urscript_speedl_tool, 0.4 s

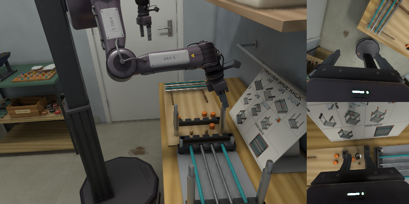R 258 465 777, 34 94 0, 0 0 -100, 39. L -70 300 1337, 0 100 0, 39 0 -92, 110. Base. Camera 634, -4 49 87, 100 8 0

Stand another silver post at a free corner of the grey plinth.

speedl(in_tool([-0.034, 0.002, 0.089, 0.00, 0.00, 0.00]), a=5) # right
rq_move(165) # right
speedl(in_tool([0.000, 0.000, 0.000, 0.00, 0.00, 0.00]), a=5) # left
rq_move(0) # left
set_base([0.000, 0.000, 0.000])
